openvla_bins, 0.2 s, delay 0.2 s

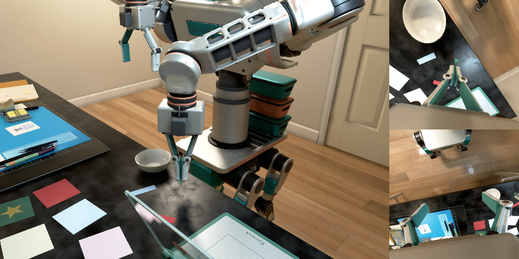R -168 -196 1010, -1 90 43, 69 32 -65, 144. L -32 106 783, -2 90 43, 99 7 -9, 1. Camera 1244, 1 -90 -43

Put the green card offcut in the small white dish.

128 128 128 128 128 128 255 109 118 153 127 162 145 0
